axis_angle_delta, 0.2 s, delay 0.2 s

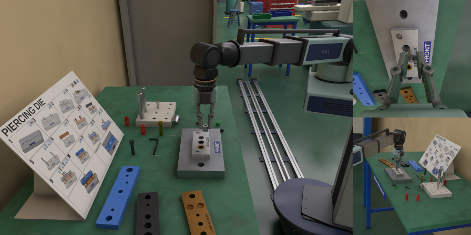R 442 585 107, -1 0 -100, -94 -34 1, 17. Base. Camera 175 1352 556, 39 -80 -46, -91 -42 -4

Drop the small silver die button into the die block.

position: 1.2 0.6 -1.7; rotation: 0.36 -0.93 0.12 0.2; gripper: 0.9
